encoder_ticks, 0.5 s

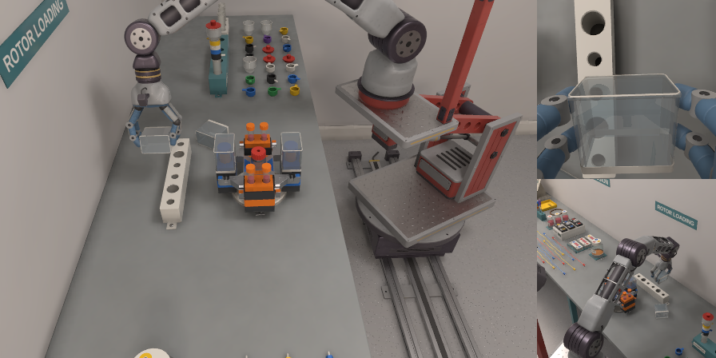R joints 9 50 70 19 57 6, 1014 -40 131, 12 26 -96, 91 -42 0, 67, tips 18 -42 146, 18 41 146, -18 41 146, -18 -42 146. Torso joints 376. Base. Camera 1157 858 785, -34 -65 -68, -89 46 0
2148,2613,2841,2267,2700,2118,67,18,-42,146,18,41,146,-18,41,146,-18,-42,146,376,0,0,2048

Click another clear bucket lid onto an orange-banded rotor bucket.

2262,2448,3239,2805,2714,1588,52,18,-3,134,18,-15,122,-18,-16,122,-18,16,122,376,0,0,2048
